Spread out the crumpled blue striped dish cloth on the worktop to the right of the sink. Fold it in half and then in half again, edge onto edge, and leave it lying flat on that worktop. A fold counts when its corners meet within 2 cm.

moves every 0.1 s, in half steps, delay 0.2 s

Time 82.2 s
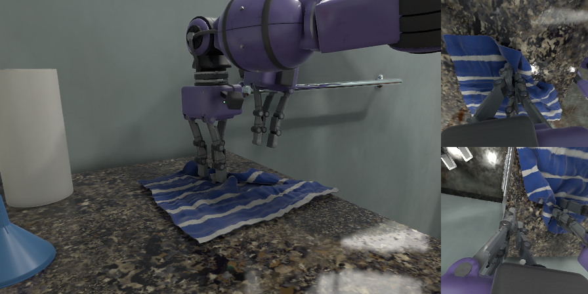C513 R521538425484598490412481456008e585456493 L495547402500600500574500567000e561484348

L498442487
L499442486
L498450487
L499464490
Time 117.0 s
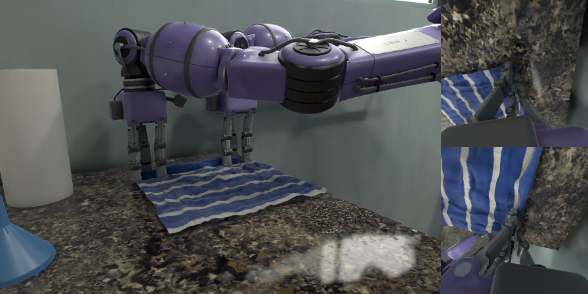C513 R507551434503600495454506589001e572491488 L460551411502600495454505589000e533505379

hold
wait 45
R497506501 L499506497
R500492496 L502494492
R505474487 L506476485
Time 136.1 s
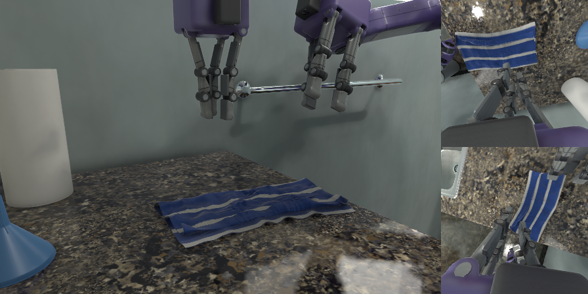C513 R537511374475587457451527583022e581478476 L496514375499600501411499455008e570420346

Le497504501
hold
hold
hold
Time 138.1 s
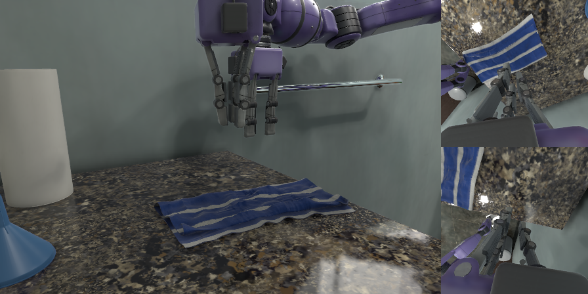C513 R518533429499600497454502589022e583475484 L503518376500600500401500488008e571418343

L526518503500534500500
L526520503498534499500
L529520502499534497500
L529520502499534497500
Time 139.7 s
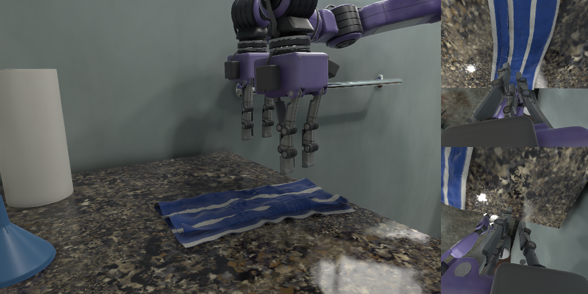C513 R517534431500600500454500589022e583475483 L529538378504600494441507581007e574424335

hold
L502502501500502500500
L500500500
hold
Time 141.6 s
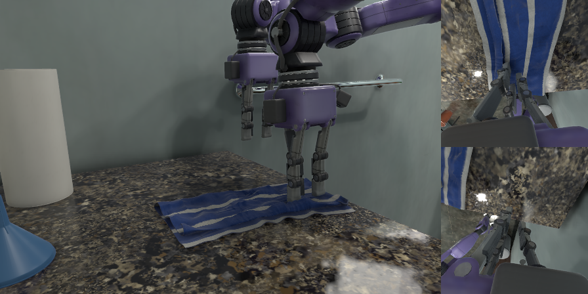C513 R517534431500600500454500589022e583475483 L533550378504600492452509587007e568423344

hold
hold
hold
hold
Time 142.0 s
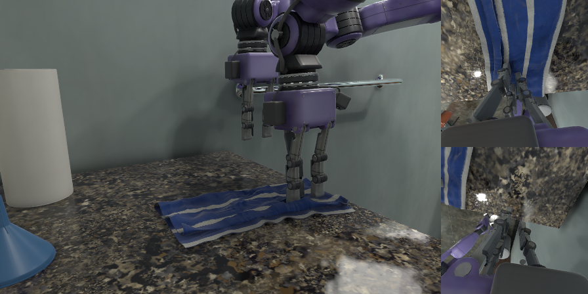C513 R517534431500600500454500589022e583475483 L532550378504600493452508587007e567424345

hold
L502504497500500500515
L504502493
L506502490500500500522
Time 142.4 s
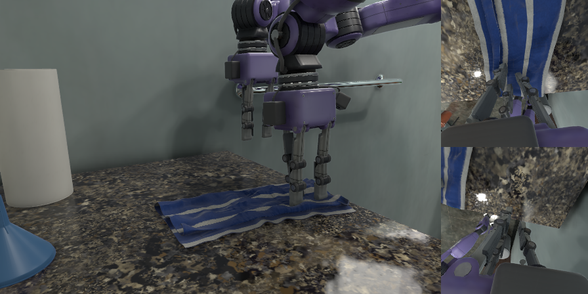C513 R517534431500600500454500589022e583475483 L532550378504600493452508587022e567424345

L506500490
L506500490500500500521
L506500490
L506500490500500500521
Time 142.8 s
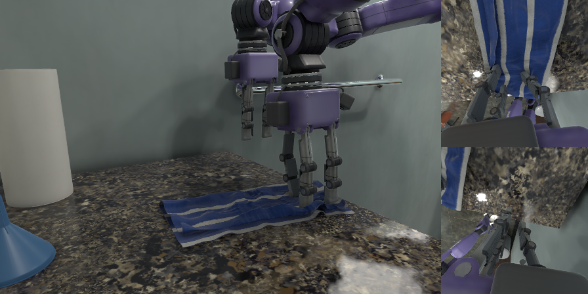C513 R517534431500600500454500589022e583475483 L533550376504600493452508587055e569424343

L505502491
L505504491
L505504491
L506504490
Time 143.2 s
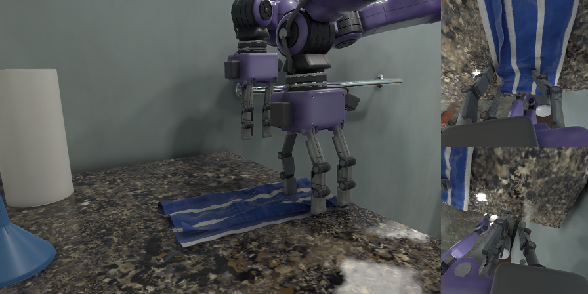C513 R517534431500600500454500589022e583475483 L535550374504600493452508587084e570425340

R500500500 L505494491
L503480495
L499460497
L501448498498500499500
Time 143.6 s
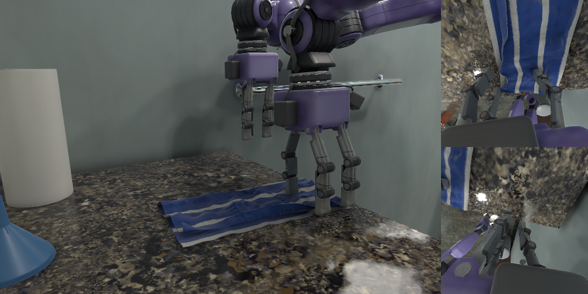C513 R517534431500600500454500589022e583475483 L535549373504600493451508587084e572425337

L502452501
L500462500
L500480500
L500494500
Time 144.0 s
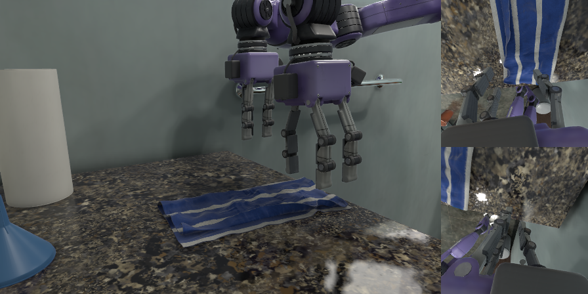C513 R517534431500600500454500589022e583475484 L535539373504600493451508587084e580431326

hold
hold
L486500497500500500460
L471502495500502500460e480466532
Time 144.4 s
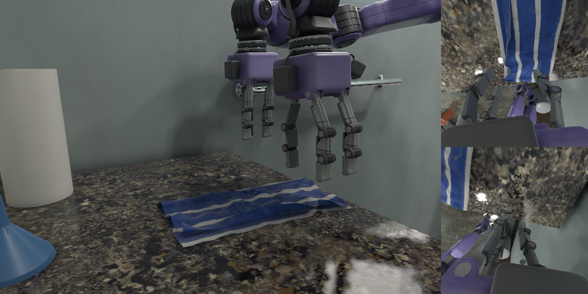C513 R517534431500600500454500589022e583475484 L535537373504600493452508587084e582434323

L460502498502502501460
L455502498502502501500
L454500497502504501500
L456502493502504501460
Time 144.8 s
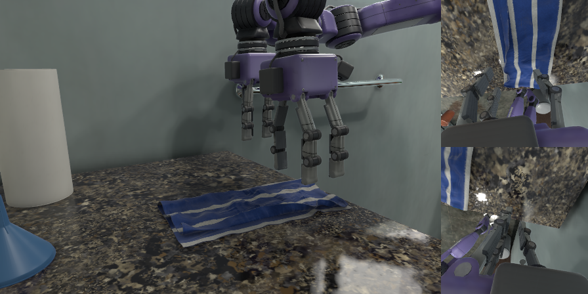C513 R517534431500600500454500589022e583475484 L529538372504600493452508588083e578428329

L455502495502502501460
L455502495501502503465
L458508497501504503500
L464514495
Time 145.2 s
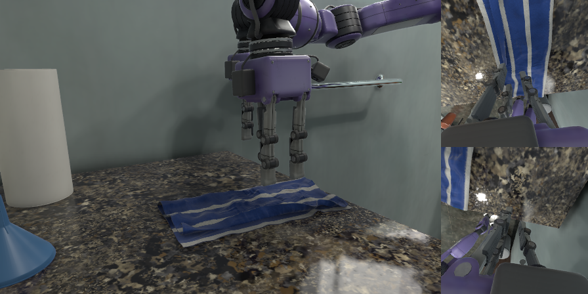C513 R517534431499600500454500589022e583475484 L519538371503600494454506589020e572423338

L472522493
L479528493
L487534495
L493538496
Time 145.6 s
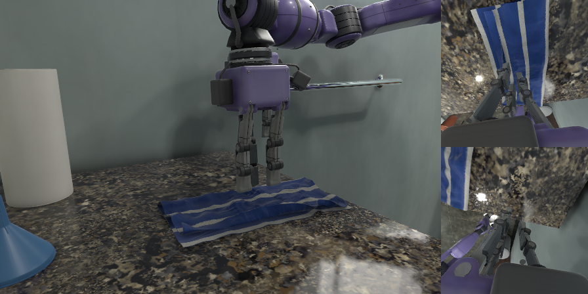C513 R517534431499600500454500589022e583475484 L512541370503600495456506589009e567424345

L497534498
L498528499500500500513
L500516500
hold
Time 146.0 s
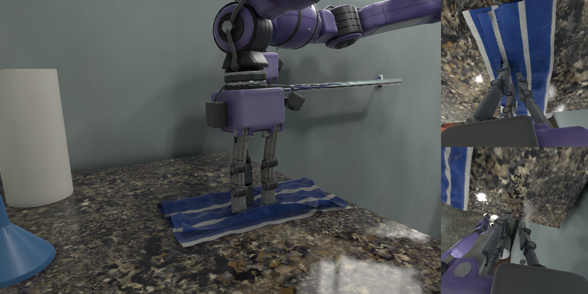C513 R517534431500600500454500589022e583475484 L510550369503600495456506589009e563427350

hold
hold
L502506497500500500500
L502506497500500500514
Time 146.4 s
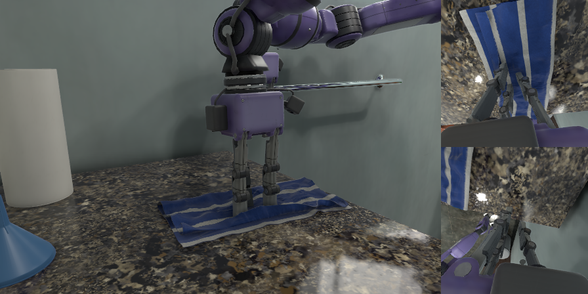C513 R517534431500600500454500589022e583475484 L510550369503600495456506590021e562428350

L505504491
L506502485500500500521
L507500483
L509500484500500500520
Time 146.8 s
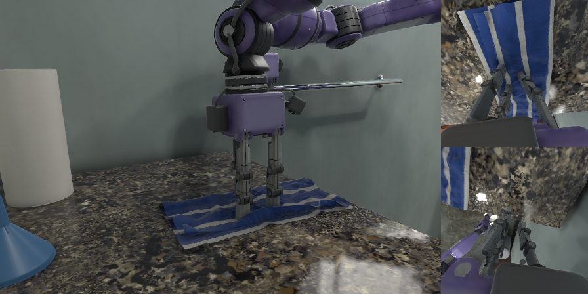C513 R517534431500600500454500589022e583475484 L510550368502600495456506590036e562428350

L509500484
L506502485500500500519
L506502485
L506504485
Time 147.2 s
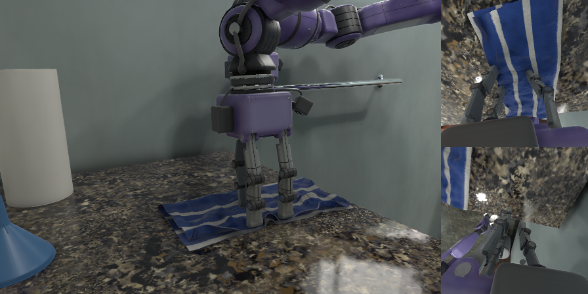C513 R517534431500600500454500589022e583475484 L512550365502600495456505590064e564428347

L508504486
L509504484
L506490490
L501474494498500499460
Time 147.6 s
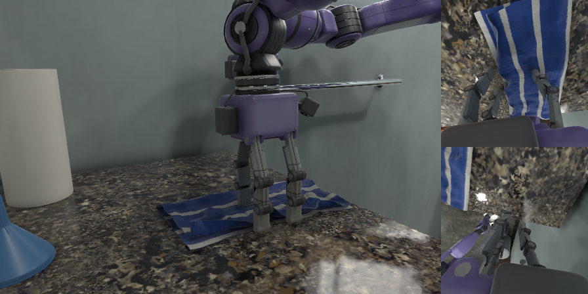C513 R517534431500600500454500589022e583475484 L513550362502600496456505590079e566428344

L488464500498500499460
L478466502498500499460
L467476502
L461486501500500500460
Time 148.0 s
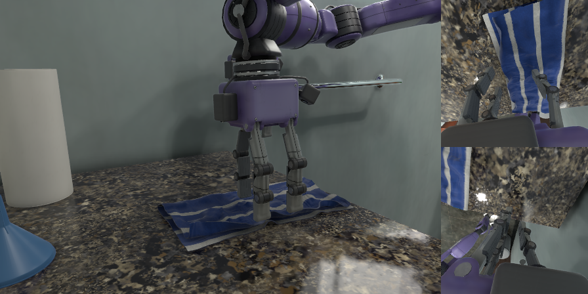C513 R517534431500600500454500589022e583475484 L512545361502600495456506590076e569427340

L459490500500500500460
L461490501500500500471
L461492501
L459492500
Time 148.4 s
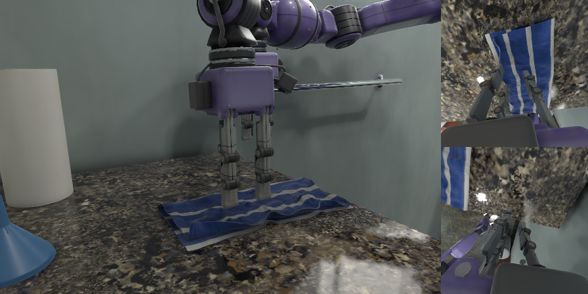C513 R517534431500600500454500589022e583475484 L504541361502600495456506590035e566427345

L460498498
L463504497
L472516496
L481524494
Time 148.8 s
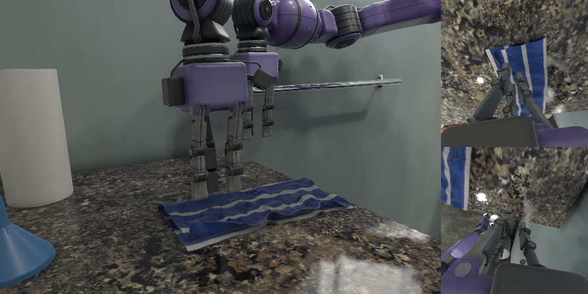C513 R517534431499600500454500589022e583475484 L495540361503600495456506590008e562429351

L489532496
L493536496
L496534500500500500500e485520522
L498528499500500500514e488510525
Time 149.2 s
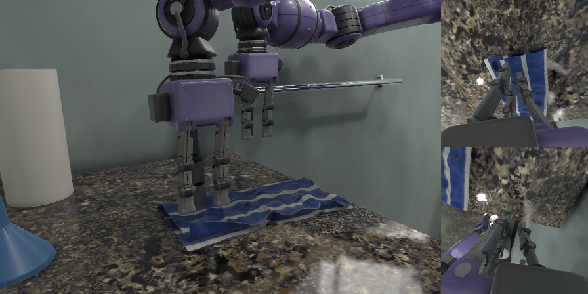C513 R517534431499600500454500589022e583475484 L491546360503600495456506590008e558434355

L500516500e492502518
hold
L501504498
hold
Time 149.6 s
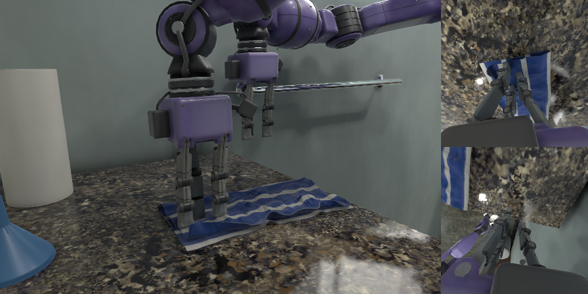C513 R517534431500600500454500589022e583475484 L491550360502600495456506590008e555437359

hold
L501504498500500500514
L500504491
L501502482498500499520
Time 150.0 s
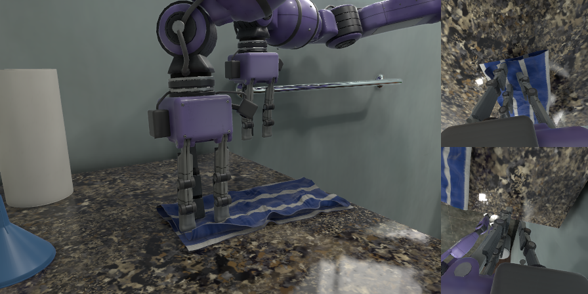C513 R517534431500600500454500589022e583475484 L491550360502600495456506590023e555436360

L502500480
L501500482500500500519
L501502482e501500498
L501502482500500500520e499500502
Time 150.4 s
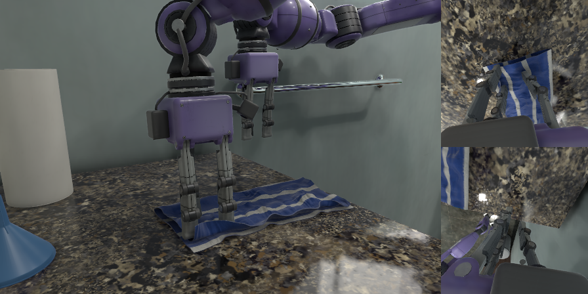C513 R517534431500600500454500589022e583475484 L491550357502600494456506590052e556437358

L501502482e499500502
L499504481e498502503
L499504481e497502505
L501504482e497502505
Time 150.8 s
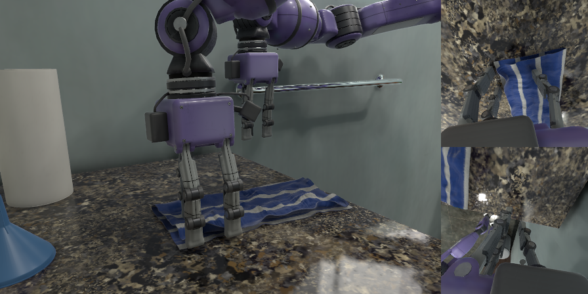C513 R517534431500600500454500589022e583475484 L491550353502600495456506590079e556437358

L502492488e501494498
L500478496e510490483
L500456500e518482469
L500440500
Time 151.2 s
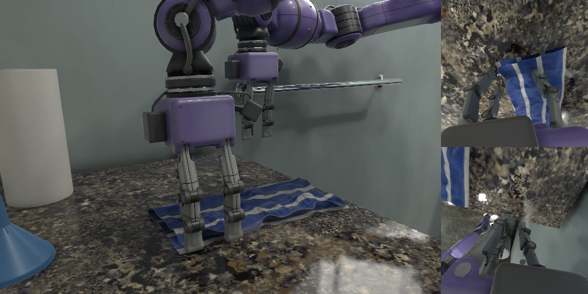C513 R517534431500600500454500589022e583475484 L491550350502600495456505590079e556436358

L503446499
L500460500
L500480500
hold
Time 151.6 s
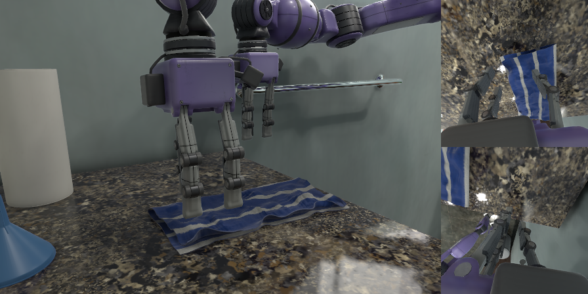C513 R517534431500600500454500589022e583475483 L491538350502600495456506590079e560431352

L500500500
hold
hold
hold
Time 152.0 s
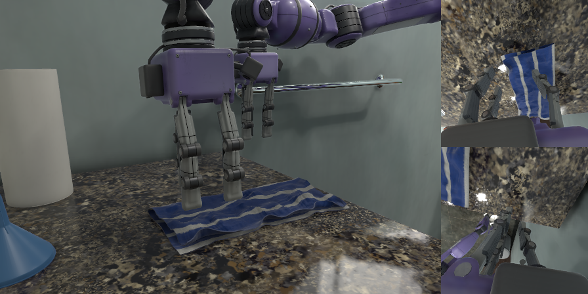C513 R517534431500600500454500589022e583475483 L491536350502600495456506590079e561429351

hold
L499498497
L498492495500502500500
L499486490499504502500
L499482486498506503500
L497480480496508502500e507486492
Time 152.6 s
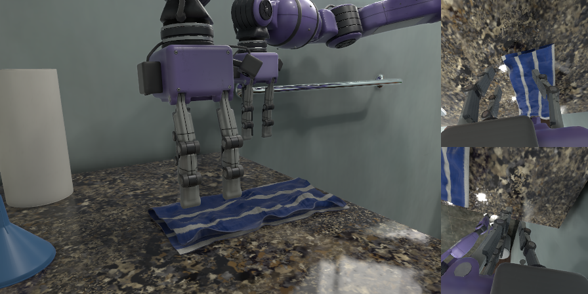C513 R517534431500600500454500589022e583475483 L491535349502600494457506590079e561429351

L498474476496510502500e508488493
L499470474496510502500e516484488
L501470470496512502500e515484486
L503470467496514502500e513486485
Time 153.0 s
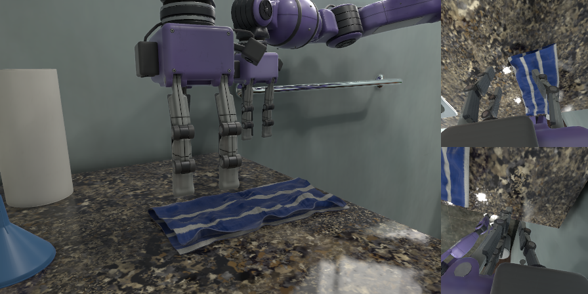C513 R517534431500600500454500589022e583474483 L491530345499600492463507593079e564426349

L501464466496514502500e519482483
L507470463496516502500e519486479
L510472462496516502500e524486474
L510474462497518501500e524490474
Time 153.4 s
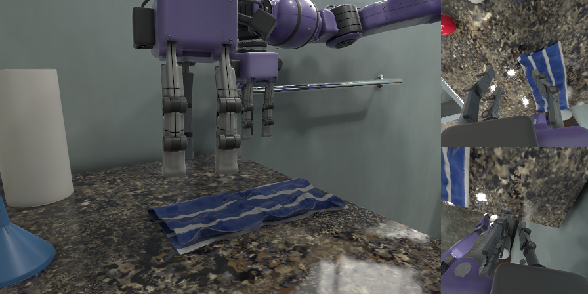C513 R517534431499600500454500589022e583475484 L491523338496599490471509595079e568422345

L513478464496518500500e525494473
L517486466497520498500e525498473
L517490470498522499500
L517496475499522497500
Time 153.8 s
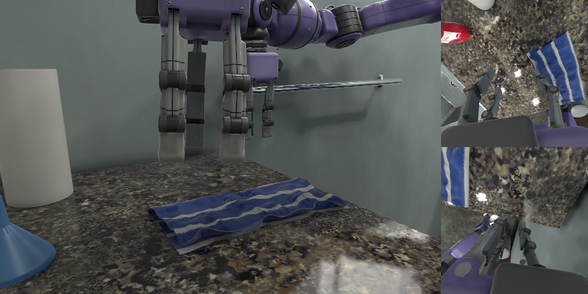C513 R517534431500600500454500589022e583475484 L494517329494599488486511598079e573420339

L518502480499524497500
L519510483499524497500e520512472
L518514492500526496500e517520470
L516520500501528494500e512524475
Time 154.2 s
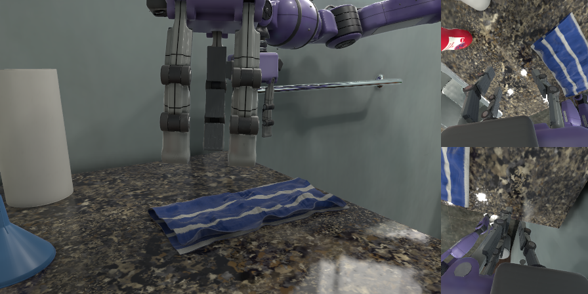C513 R517534431500600500454500589022e583475484 L498517324493599489505511599079e578421333

L514524508502528497500e511524476
L513528514502530497500e507528479
L509528521503532495500e503528483
L506530526503530495500e498530487
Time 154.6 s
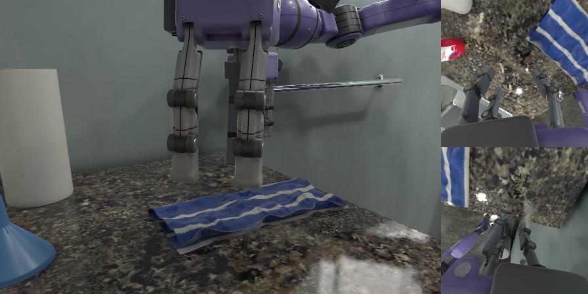C513 R517534431500600500454500589022e583475484 L501521324494599491523510597079e582426327

L505530532502532497500
L502528540502532497500
L500526541502532497500e492528493
L496522544504532498500e489522499
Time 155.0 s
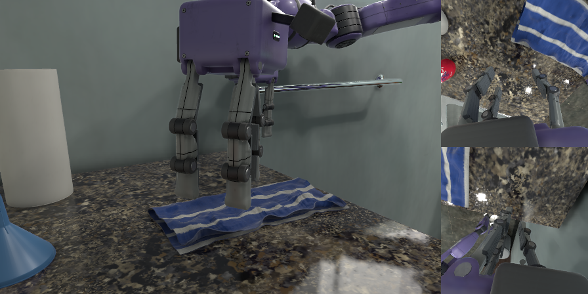C513 R517534431500600500454500589022e583475484 L502527330495600494547507588079e582432324

L495520545504530498500e487520502
L495516545501530498500e486518504
L496516544501528498500e485518506
L494512543500526500500e487512507
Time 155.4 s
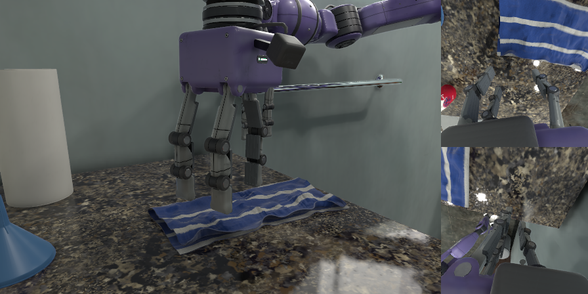C513 R517534431499600500454500589022e583475484 L502533340497600497569504573079e579438323

L496510539500524500500
L494506536500522500500
L496506532500518500500
L494504527500516500500e488502509
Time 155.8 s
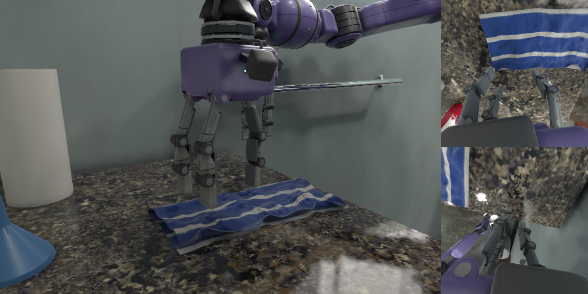C513 R517534431500600500454500589022e583475484 L500535349497600498582504557079e576441324

L495502520500514500500e488500509
L496500519500510500500
L499500511500506500500
L500502504
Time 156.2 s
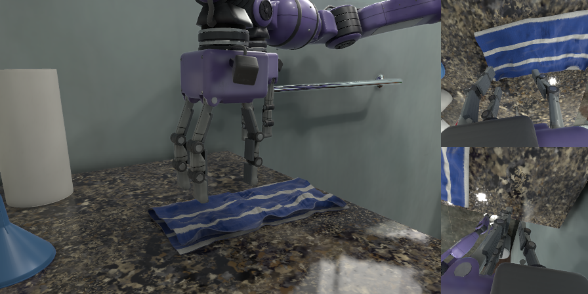C513 R517534431500600500454500589022e583475484 L499536355496600498588504547079e574443326

hold
L500500500
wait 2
L500504500500500500460
L500508500500500500460
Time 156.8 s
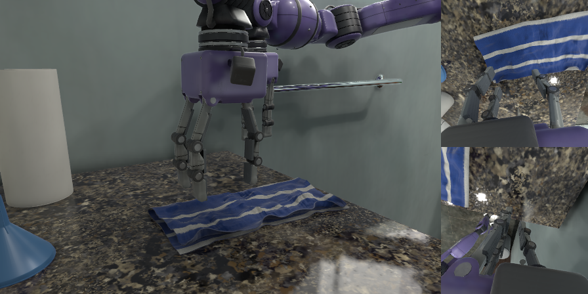C513 R517534431500600500454500589022e583475484 L499537356496600498589504546079e573443326

L500512500500500500460
L500512500
L500510500
L500510500500500500460
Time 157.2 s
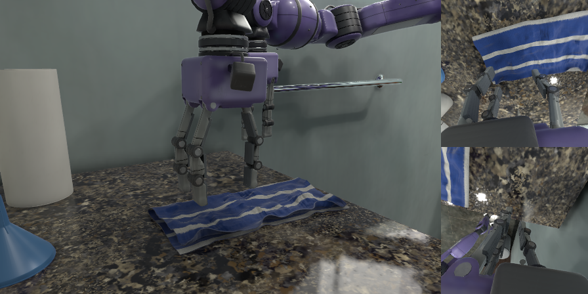C513 R517534431500600500454500589022e583475484 L499538356496600498589504546075e573444326

L500512500500500500460
L500512500500500500470
L500512500
L500516500
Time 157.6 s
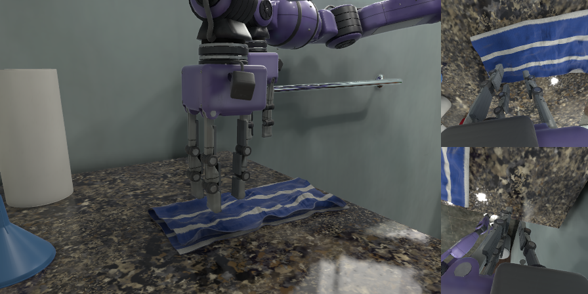C513 R517534431500600500454500589022e583475484 L499541356496600498589504546037e572445327

L500530500
L500542500
L501542498
L500532500499500502514
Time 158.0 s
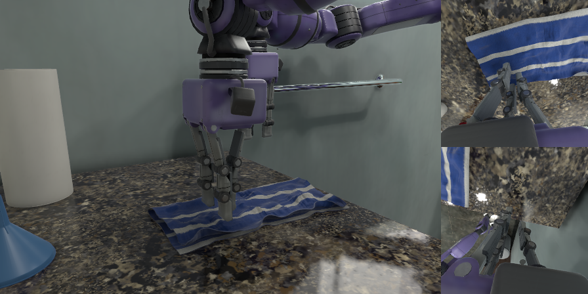C513 R517534431500600500454500589022e583475484 L499545356496600498589504546007e571447327

L500516500
hold
hold
hold
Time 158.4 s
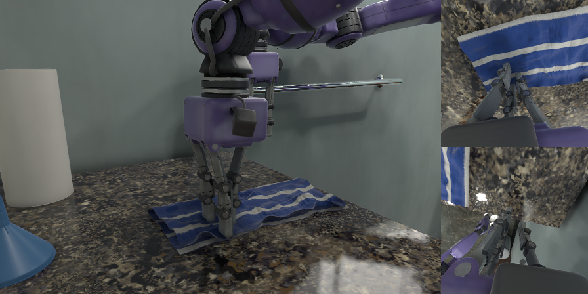C513 R517534431499600500454500589022e583475484 L499550356496600498589505546007e570450327

hold
L500510500501500498513
L493508496
L484508491501502498520
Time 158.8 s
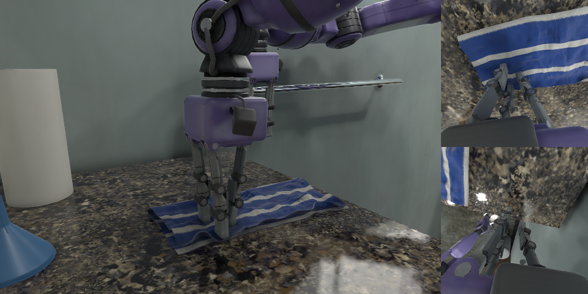C513 R517534431500600500454500589022e583475484 L499550356496600498589505546021e570450327

L479506488
L478506490500500500518
L478504490
L478504490500500500516
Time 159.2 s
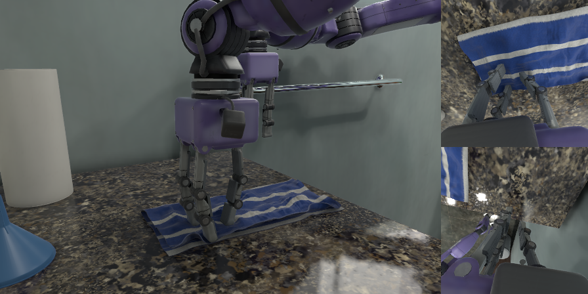C513 R517534431500600500454500589022e583475484 L496551354496600498589504545049e569452328

L479504488
L479504488500500500517
L478504490
L478506490
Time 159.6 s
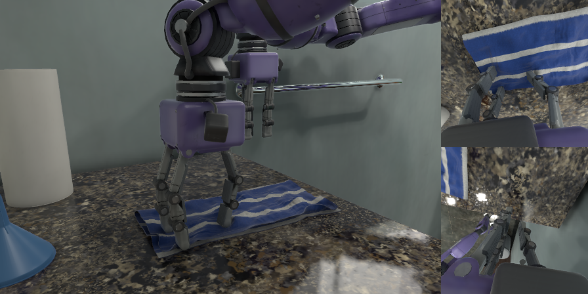C513 R517534431500600500454500589022e583475484 L491551352497600498589504546076e567455330

L476506489
L478506490
L486490492
L498472496499500502490
